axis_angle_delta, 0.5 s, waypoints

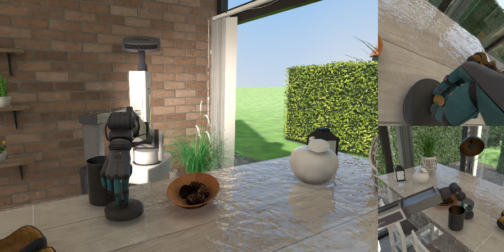R 317 -723 1168, 0 1 -100, 35 -94 -1, 14, tips 15 33 121, 24 61 122, 6 62 122, -8 30 73, -17 30 65. Camera 702 -1371 1494, -28 95 -16, 96 28 0

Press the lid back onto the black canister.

position: -0.1 0.0 9.3; rotation: 0.94 0.33 0.03 0.1; gripper: 0.0; thumb: 0.1 1.3 -0.4; index: -0.1 -0.7 -0.1; middle: 0.0 -0.7 -0.2; ring: 0.0 -0.2 -0.7; little: 0.0 0.0 -0.6
